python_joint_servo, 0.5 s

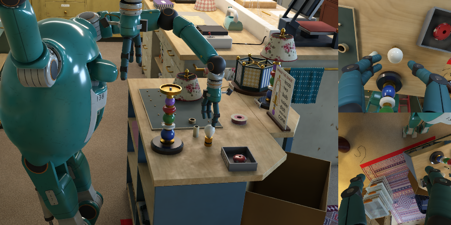R joints 12 147 14 103 -31 90 112, 308 -315 1248, 0 0 -100, 0 100 0, 126, tips 0 -75 146, 12 74 147, -12 74 147. L joints 100 42 -108 72 -69 64 -23, 549 169 882, -1 1 -100, 41 -91 -1, 57, tips 0 37 145, 12 -36 146, -12 -36 146. Torso joints 486. Base. Camera 542 -1457 1651, -9 90 -42, 99 13 6
right.servo_j([0.201, 2.560, 0.247, 1.801, -0.545, 1.574, 1.960])
right.gripper.move(0.126)
right.move_thumb(0.000, -0.075, 0.146)
right.move_index(0.012, 0.074, 0.147)
right.move_middle(-0.012, 0.074, 0.147)
left.servo_j([1.752, 0.740, -1.888, 1.255, -1.199, 1.114, -0.406])
left.gripper.move(0.057)
left.move_thumb(0.000, 0.037, 0.145)
left.move_index(0.012, -0.036, 0.146)
left.move_middle(-0.012, -0.036, 0.146)
torso.move(0.486)
base.move(0.000, 0.000, 0.000)

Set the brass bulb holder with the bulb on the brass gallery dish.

right.servo_j([0.202, 2.560, 0.247, 1.801, -0.545, 1.575, 1.961])
left.servo_j([1.688, 0.695, -1.892, 1.193, -1.220, 1.074, -0.424])
left.gripper.move(0.056)
left.move_thumb(0.000, 0.038, 0.145)
